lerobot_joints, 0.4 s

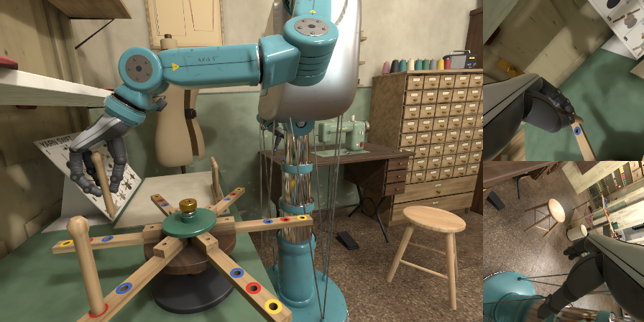R joints -31 49 -33 116 -129 81 28, 2 -254 79, 3 28 -96, -100 -4 -4, 96, tips 15 -12 123, 21 106 124, 4 106 125. L joints 11 46 -5 79 43 -52 7, 468 503 195, -1 -1 -100, -98 -17 1, 3, tips 15 -36 124, 23 -51 125, 6 -59 125. Torso joints 539. Base. Camera 204 900 329, 2 -97 -24, -100 -1 -5
{"right_j1.pos": -30.5, "right_j2.pos": 48.9, "right_j3.pos": -33.3, "right_j4.pos": 115.9, "right_j5.pos": -128.6, "right_j6.pos": 81.2, "right_j7.pos": 28.3, "right_grip.pos": 100, "right_thumb_x.pos": 15.1, "right_thumb_y.pos": -12.0, "right_thumb_z.pos": 123.1, "right_index_x.pos": 21.2, "right_index_y.pos": 105.6, "right_index_z.pos": 124.3, "right_middle_x.pos": 4.1, "right_middle_y.pos": 106.3, "right_middle_z.pos": 125.3, "left_j1.pos": 10.6, "left_j2.pos": 46.4, "left_j3.pos": -5.0, "left_j4.pos": 78.7, "left_j5.pos": 42.9, "left_j6.pos": -51.8, "left_j7.pos": 6.6, "left_grip.pos": 3, "left_thumb_x.pos": 15.2, "left_thumb_y.pos": -36.4, "left_thumb_z.pos": 123.9, "left_index_x.pos": 23.2, "left_index_y.pos": -50.6, "left_index_z.pos": 124.6, "left_middle_x.pos": 5.9, "left_middle_y.pos": -58.5, "left_middle_z.pos": 125.2, "t1.pos": 539.2, "forward.pos": 0.0, "left.pos": 0.0, "turn_left.pos": 0.0}

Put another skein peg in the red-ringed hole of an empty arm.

{"right_j1.pos": -30.5, "right_j2.pos": 49.0, "right_j3.pos": -33.3, "right_j4.pos": 115.9, "right_j5.pos": -128.6, "right_j6.pos": 81.2, "right_j7.pos": 28.3, "right_grip.pos": 100, "right_thumb_x.pos": 15.0, "right_thumb_y.pos": -12.0, "right_thumb_z.pos": 123.1, "right_index_x.pos": 21.2, "right_index_y.pos": 105.6, "right_index_z.pos": 124.3, "right_middle_x.pos": 4.0, "right_middle_y.pos": 106.3, "right_middle_z.pos": 125.3, "left_j1.pos": 22.9, "left_j2.pos": 44.6, "left_j3.pos": -8.0, "left_j4.pos": 58.0, "left_j5.pos": 48.6, "left_j6.pos": -46.5, "left_j7.pos": -6.8, "left_grip.pos": 0, "left_thumb_x.pos": 14.3, "left_thumb_y.pos": -45.8, "left_thumb_z.pos": 120.8, "left_index_x.pos": 22.5, "left_index_y.pos": -48.6, "left_index_z.pos": 123.6, "left_middle_x.pos": 5.7, "left_middle_y.pos": -50.6, "left_middle_z.pos": 121.9, "t1.pos": 539.2, "forward.pos": 0.0, "left.pos": 0.0, "turn_left.pos": 0.0}
